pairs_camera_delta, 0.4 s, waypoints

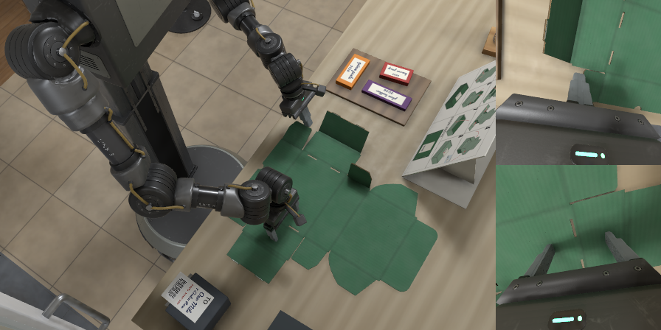R 103 161 1328, 20 54 82, -59 73 -34, 96. L 181 -131 1431, 39 61 69, -58 74 -33, 0. Base. Camera 1265, -8 -47 -88

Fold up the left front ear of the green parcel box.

R: position x=-1 y=+7 z=+12 rotation rx=+0.1 ry=-0.1 rz=+0.2 grip=+1 | L: position x=-41 y=+55 z=-29 rotation rx=-0.2 ry=-0.4 rz=+0.6 | base forward=+0 left=+0 turn_left=+0.0
